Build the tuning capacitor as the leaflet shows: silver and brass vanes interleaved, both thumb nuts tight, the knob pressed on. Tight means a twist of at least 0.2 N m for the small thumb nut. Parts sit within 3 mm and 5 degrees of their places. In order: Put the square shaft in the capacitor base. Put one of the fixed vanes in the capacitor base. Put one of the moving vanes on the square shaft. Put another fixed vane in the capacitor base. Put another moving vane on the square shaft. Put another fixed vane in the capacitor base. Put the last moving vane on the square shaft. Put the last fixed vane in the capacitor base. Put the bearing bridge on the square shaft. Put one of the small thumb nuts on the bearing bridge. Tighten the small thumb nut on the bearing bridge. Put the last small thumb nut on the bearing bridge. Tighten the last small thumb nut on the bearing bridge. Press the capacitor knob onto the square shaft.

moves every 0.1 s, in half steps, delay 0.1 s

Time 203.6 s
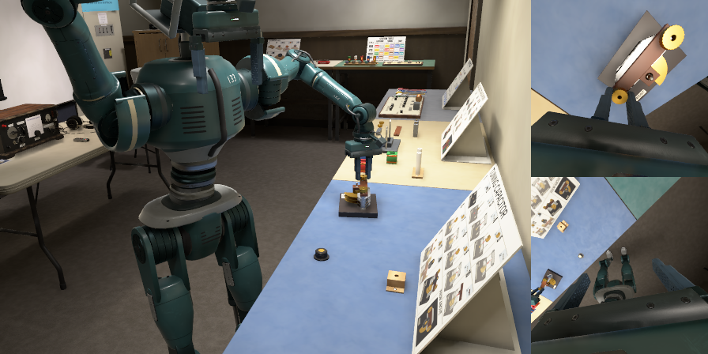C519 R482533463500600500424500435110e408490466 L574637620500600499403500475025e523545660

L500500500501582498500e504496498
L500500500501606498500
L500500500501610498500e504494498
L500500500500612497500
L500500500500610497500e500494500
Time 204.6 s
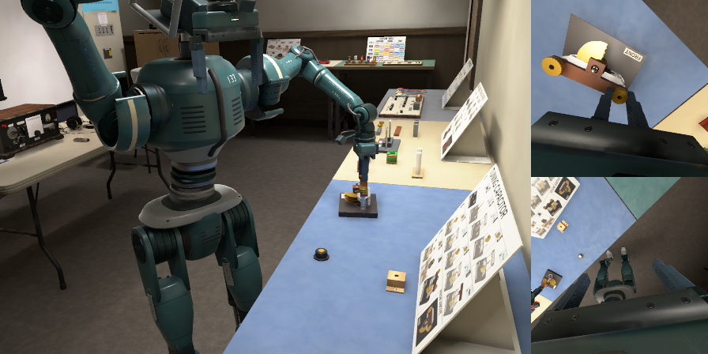C519 R482533462500600500424500435110e408490466 L575637619500600500516500599025e525542658

L497502500498610499500
L499502502500610500500e504496498
L499502502501610498500
L499502502500610497500e501496498
L499502502500610497500
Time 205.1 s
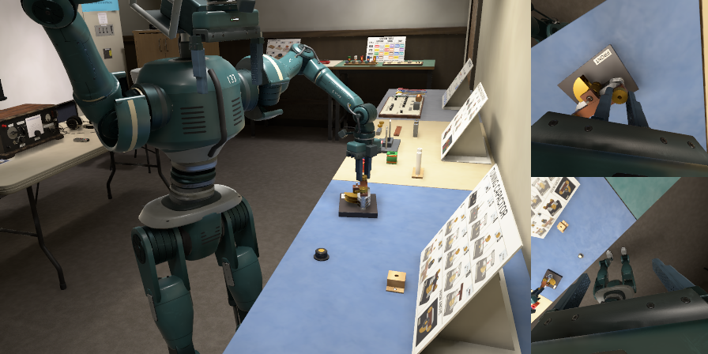C519 R482533463500600500424500435110e408490466 L575637619500600500597500525025e526540658

L499502502500612497500e501498498
L499502502501612498500
L500502503500610497500e500498500
L500502503500610497500
L500502503500610497500e501496498
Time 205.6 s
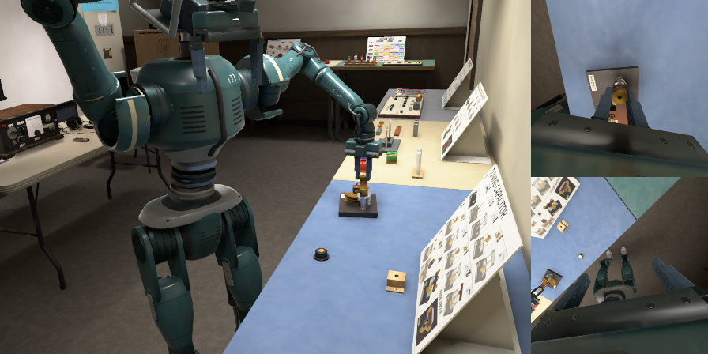C519 R482533463500600500424500435110e408489466 L574637619499600500577501436025e527539657

L500502503500610497500
L502502501498610496500e497498500
L502502501498610496500
L502502501498610496500e496498502
L500502500500608497500
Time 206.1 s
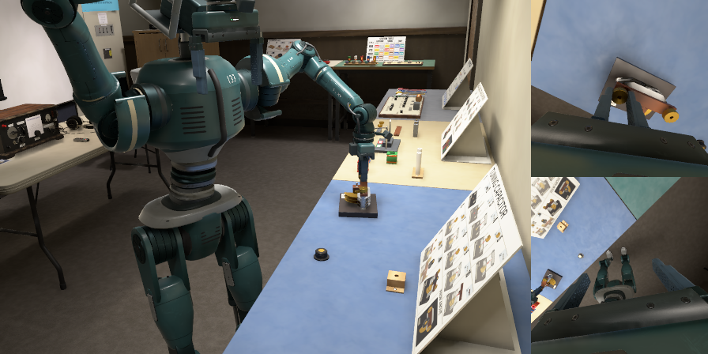C519 R482533463500600500424500435110e408490466 L574637620500600500472500404025e527538657

L500502500500572497500
L500502500498528499500
hold
L500502500500500500500
hold
L500502500500500500513
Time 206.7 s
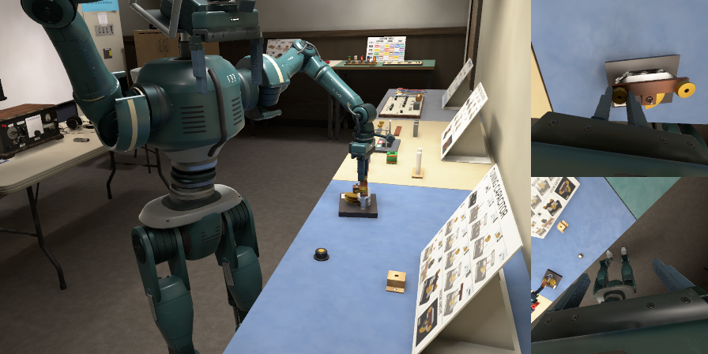C519 R482533463500600500424500435110e408490466 L574637620500600500451500413025e527538657

hold
hold
hold
L501500498500496500500
L501500498500460500500e499504502
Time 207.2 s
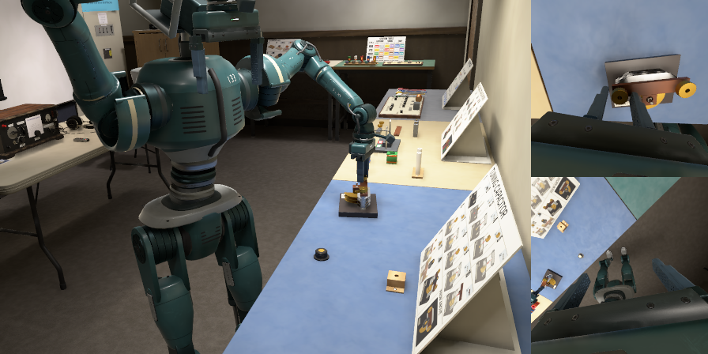C519 R482533463500600500424500435110e408490466 L574637620500600500451500413038e527538657

L500500500500416500500
L499500502499396502500e496504502
L499500502499392502500
L500500500500388503500e499506502
L500500500500388503500
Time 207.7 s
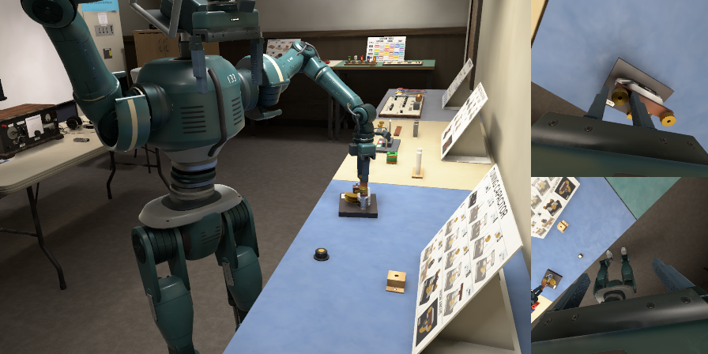C519 R482533463500600500424500435110e408490466 L574637620500600500542500409038e527539657

L500500500500390500500e496506502
L500500500500390500500
L500500500499390502500e495506504
L500500500499390502500
L500500500502390501500e499506502
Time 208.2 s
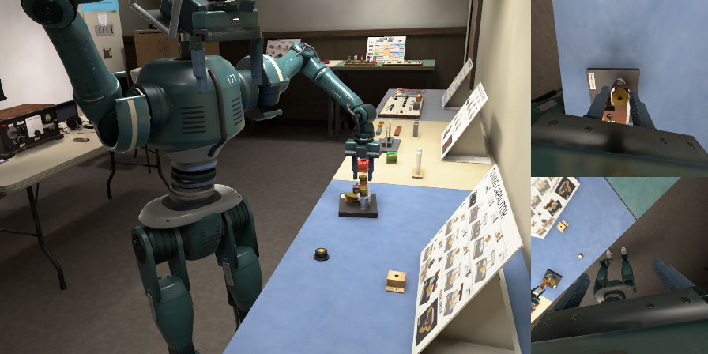C519 R482532463500600500424500435110e408490466 L574637620500600500598500482038e526540658

L500500500500390503500
L501500498499390502500e495506504
L500500500500390500500
L500500500502390501500e499506502
L500500500500388503500
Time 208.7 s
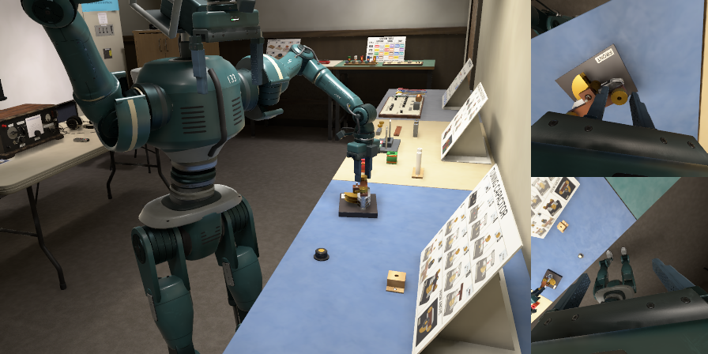C519 R482533463500600500424500435110e408490466 L574637620500600500564500577038e525541658

L500500500499390502500e496506502
L500500500500390500500
L500498500500390500500e496504502
L500498500499392502500
L500500500499390502500e496510502
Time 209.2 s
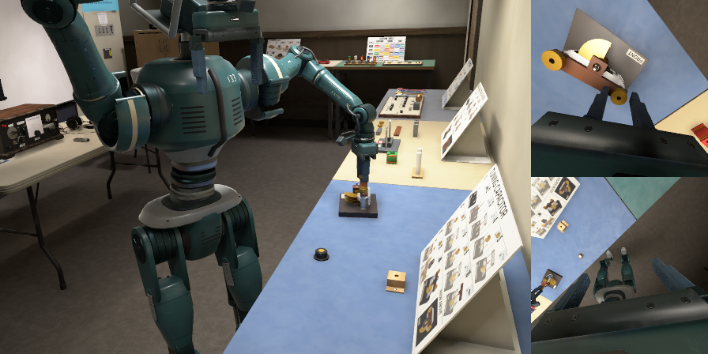C519 R482532463500600500424500435110e408489466 L574637620500600500465500594038e524542659

L500502500500388503500
L500500500500390503500e500508500
L500500500500390503500
L500500500499390502500e492508504
L500500500500392500462
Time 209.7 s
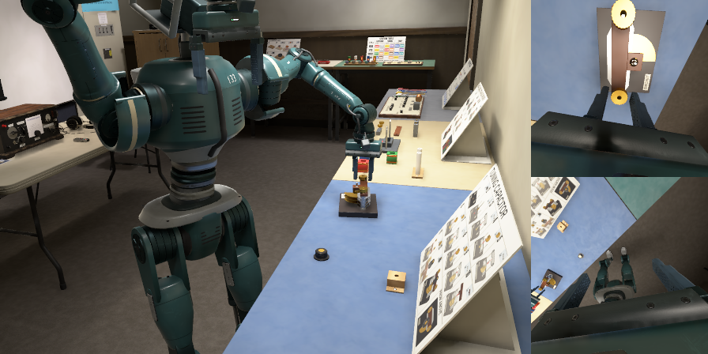C519 R482533463500600500424500435110e408490466 L574637620500600499400500505038e523544659

L500500500500426500500
hold
L500500500500496500500
L500500500500502500500
L500500500500538500500e500506500
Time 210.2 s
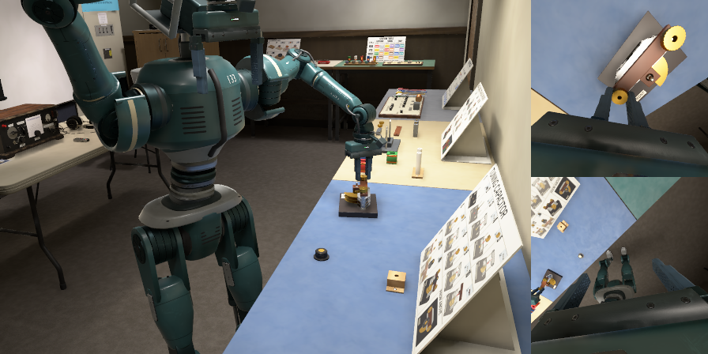C519 R482533463500600500424500435110e408490466 L574637620500600500404500473025e523544660

L500500500500584500500
L500500500501604498500
L500500500501610498500e504496498
L500500500500610497500
L500500500500610497500
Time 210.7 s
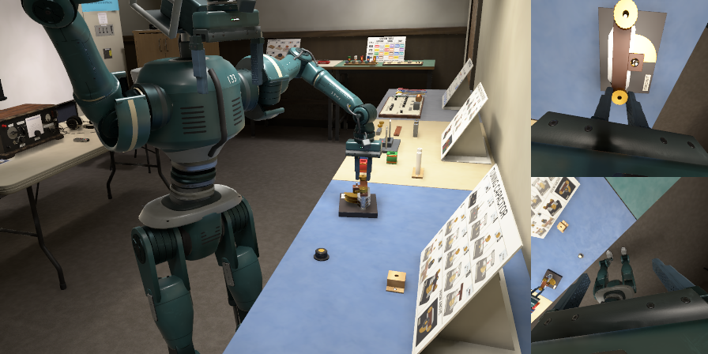C519 R482533463500600500424500435110e408490466 L575637620499600500421499561025e524544659

L500500500500610497500e500496500
L500500500500610497500
L500500500500610497500
L500500500500610497500e500494500
L499500502498612496500
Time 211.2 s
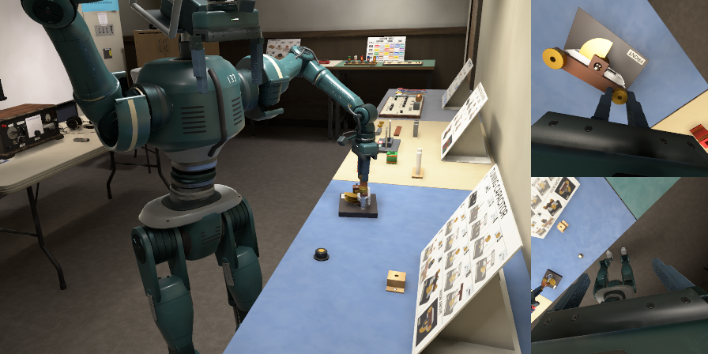C519 R482533463500600500424500435110e408490466 L575637620499600501504499600025e526542658

L499500502498610496500e498496499
L499502502500610497500
L499502502501610498500e500500500
L499502502501610498500
L499502502501610498500
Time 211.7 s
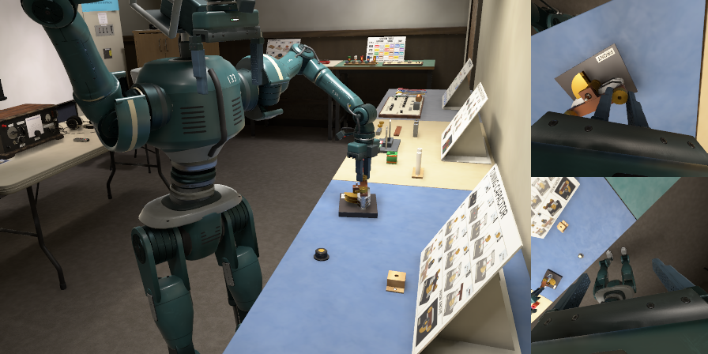C519 R482533463500600500424500435110e408490466 L575637619500600500593500536025e526541658

L499502502500610497500e501494498
L499502502500610497500
L499502502500610497500e501498498
L499502502500610497500
L500502500500612497500e500498500
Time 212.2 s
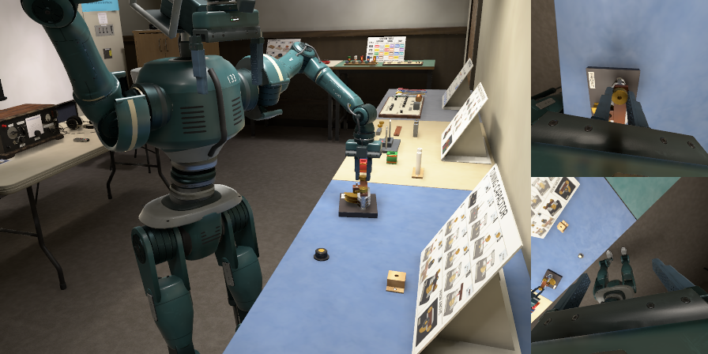C519 R482533463500600500424500435110e408490466 L574637619500600500584500445025e527539657

L500502500500610497500
L500502500500610497500
L500502500500610497500e496498502
L500502500500610497500
L500502500500606497500
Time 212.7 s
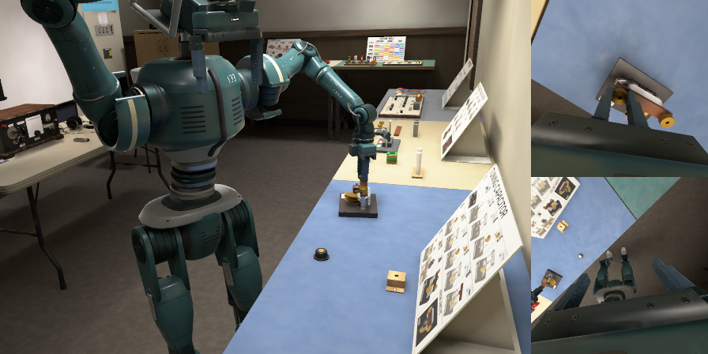C519 R482533462500600500424500435110e408490466 L574637620500600500493500400025e527538657

L500502500498572499500
L500502500498528499500
hold
hold
L500502500500500500513
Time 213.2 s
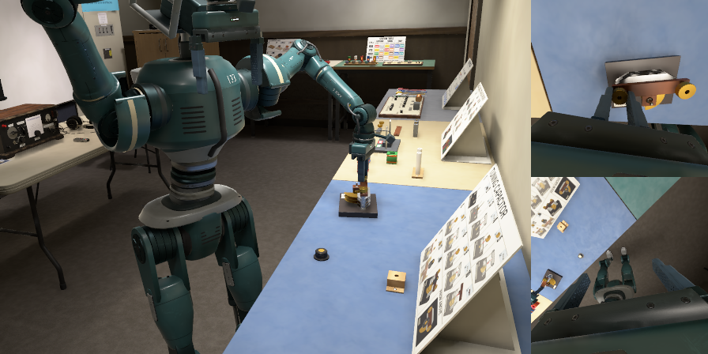C519 R482533463500600500424500435110e408490466 L574637620500600500452500412025e528537657

hold
hold
hold
L501498498498482499500e496506502
L500500500500438500500
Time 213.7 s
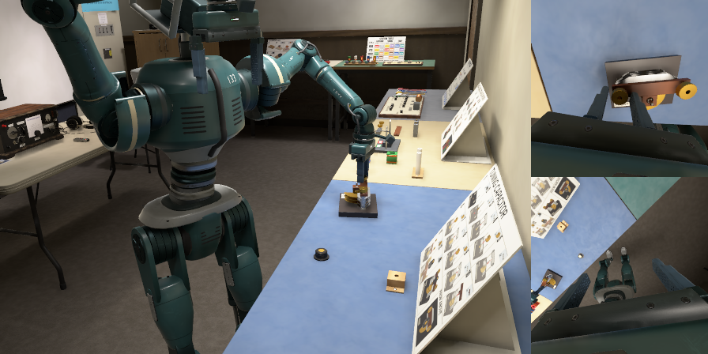C519 R482533463500600500424500435110e408490466 L575637620500600500457500410038e527538657

L500500500499404502500e495506504
L500500500499392502500
L500500500500390503500e499504502
L500500500500388503500
L500500500500390500500e495506504
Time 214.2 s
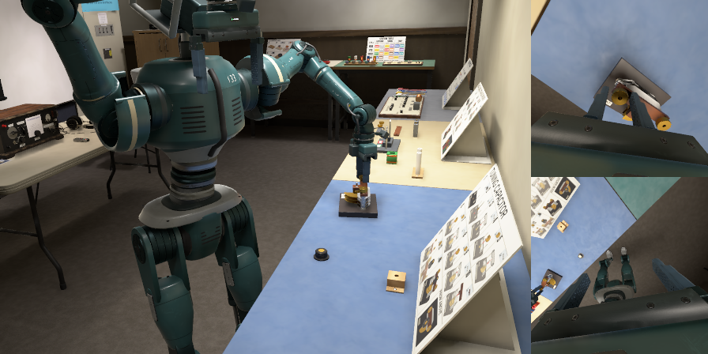C519 R482533463500600500424500435110e408490466 L574637620500600500543500410038e527539657

L500500500500390500500
L500500500499390502500e500506500
L500500500499388502500
L500500500500388503500e499506502
L500500500500390503500
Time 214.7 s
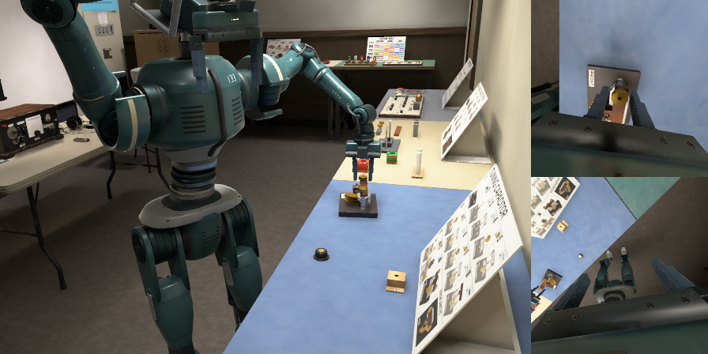C519 R482533463500600500424500435110e408490466 L574637620500600500600500504038e526540658

L500500500500390500500e496508502
L500500500500390500500
L500500500499390502500e496506502
L500500500500390503500
L500500500500390503500e499506502
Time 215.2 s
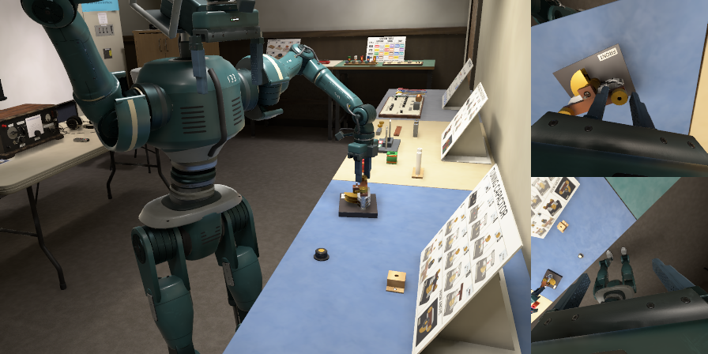C519 R482533463500600500424500435110e408490466 L574637620500600500555500584038e526541658

L500500500500390500500
L500500500500390500500e496508502
L500500500500390503500
L500500500500390503500e495510504
L500500500499390502500
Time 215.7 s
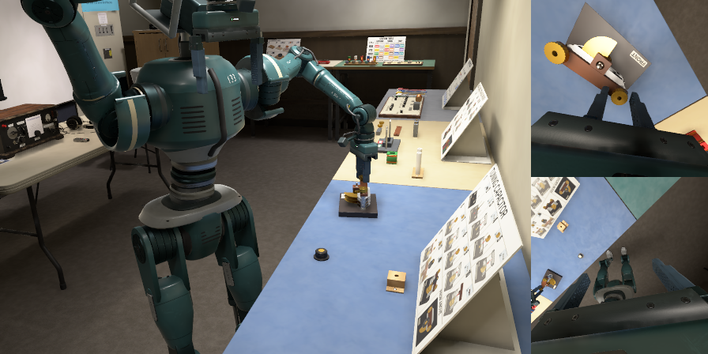C519 R482533463500600500424500435110e408490466 L574637620499600500445500583038e525543659

L500500500499390502500
L500500500500390503500e495506504
L501500498502390501500
L502500501500390500500e497510500
L500500500499408502462
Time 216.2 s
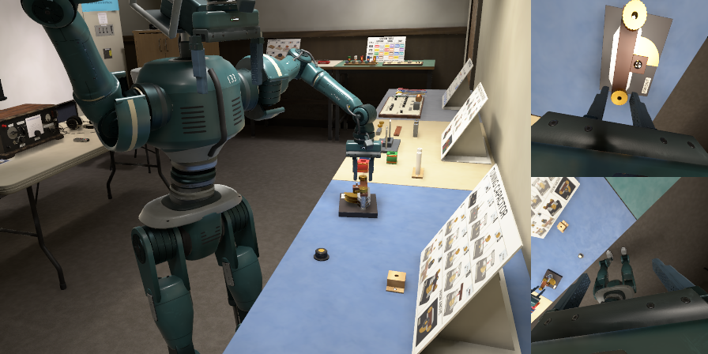C519 R482533463500600500424500435110e408490466 L575637620500600500400500493038e524545659

L500498500499450502500
hold
L500500500
hold
hold
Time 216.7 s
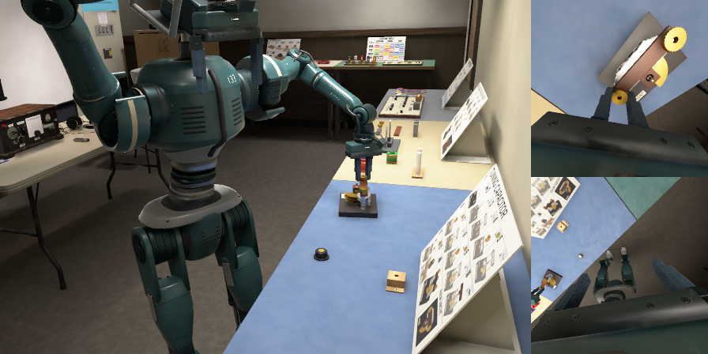C519 R482533463500600500424500435110e408490466 L574637620500600499404500471025e523545660

L500500500501518498500
L500500500501558498500e504498498
L500500500501590498500
L500502500500602497500e500496500
L500502500500606497500
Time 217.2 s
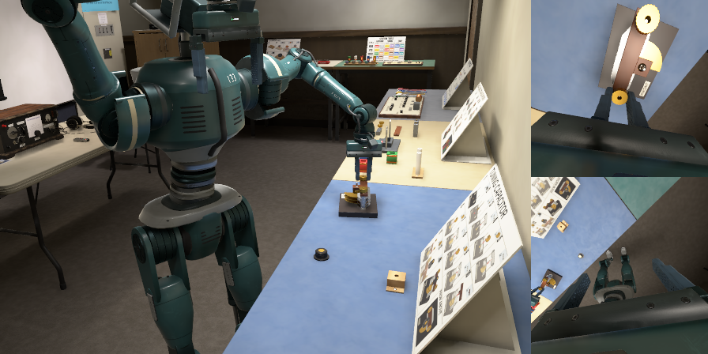C519 R482533463500600500424500435110e408490466 L574637620499600500405499530025e524544659

L500502500500606497500
L500502500500604497500e500498500
L500502500500604497500
L500502500498606496500
L500504500498606496500e501492498
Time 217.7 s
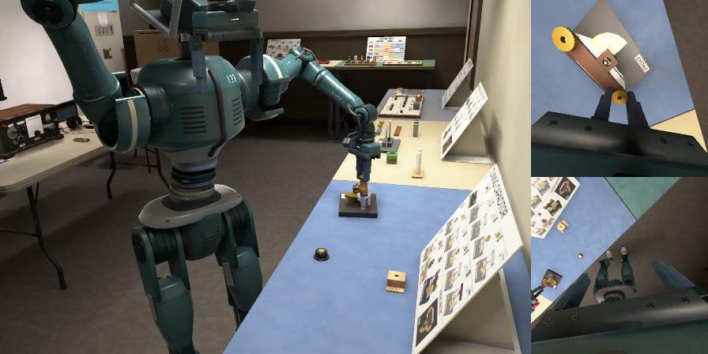C519 R482533463500600500424500435110e408490466 L575637620499600500475499597025e526542658

L500504500500604497500
L500504500500606497500e500500500
L499504502500606497500
L499506502498604499500
L499506502498604499500e500498500
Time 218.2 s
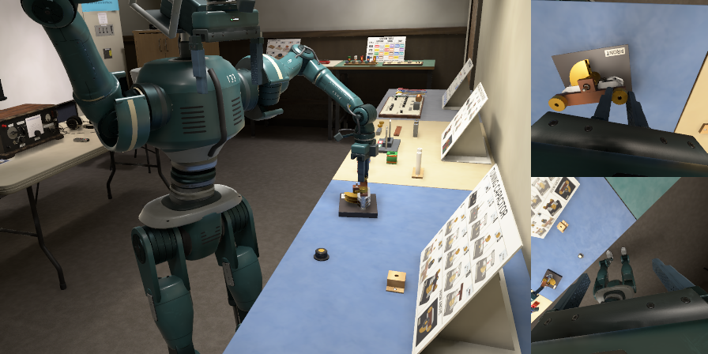C519 R482533462500600500424500435110e408490466 L575637620500600500575500566025e526541658

L499506502500606497500
L499506502500606497500
L499506502501606498500e504498498
L499506502501598498500
L499506502501584498500
